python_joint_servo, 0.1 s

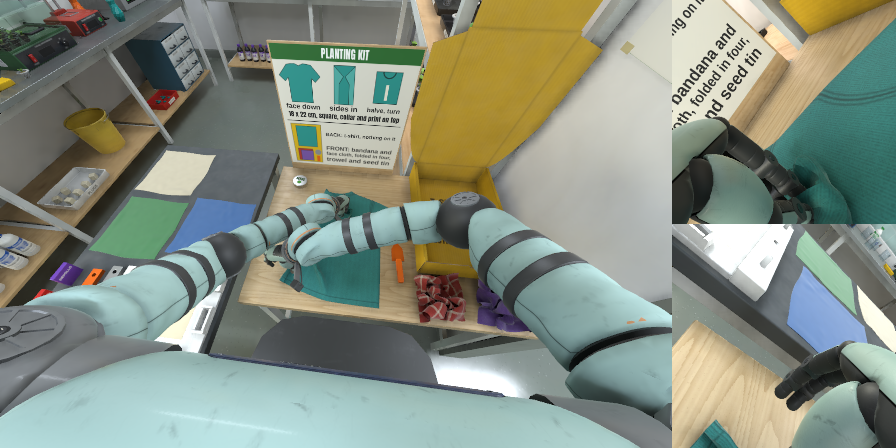R joints 71 5 -96 84 55 -43 51, 306 187 892, 0 0 -100, 26 96 0, 50, tips 12 8 104, 17 70 105, 3 71 105. L joints 43 13 -53 51 25 -34 45, 569 41 810, 15 -6 -99, -91 37 -16, 0, tips 13 -30 105, 18 -42 105, 3 -40 104. Torso joints 370. Base. Head 7 55. Camera 76 9 1489, 54 7 -84, 12 -99 0
right.servo_j([1.245, 0.086, -1.677, 1.469, 0.960, -0.755, 0.887])
right.gripper.move(0.050)
right.move_thumb(0.012, 0.008, 0.104)
right.move_index(0.017, 0.070, 0.105)
right.move_middle(0.003, 0.071, 0.105)
left.servo_j([0.746, 0.219, -0.921, 0.897, 0.436, -0.600, 0.783])
left.gripper.move(0.000)
left.move_thumb(0.013, -0.030, 0.105)
left.move_index(0.018, -0.042, 0.105)
left.move_middle(0.003, -0.040, 0.104)
torso.move(0.370)
base.move(0.000, 0.000, 0.000)
head.move(0.116, 0.968)

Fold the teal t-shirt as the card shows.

right.servo_j([1.222, 0.067, -1.678, 1.433, 0.931, -0.754, 0.895])
right.gripper.move(0.041)
right.move_thumb(0.012, 0.014, 0.104)
right.move_index(0.017, 0.065, 0.105)
right.move_middle(0.003, 0.066, 0.105)
left.servo_j([0.746, 0.219, -0.921, 0.897, 0.436, -0.601, 0.783])
left.move_thumb(0.017, -0.065, 0.086)
left.move_index(0.015, -0.019, 0.092)
left.move_middle(0.004, -0.031, 0.099)
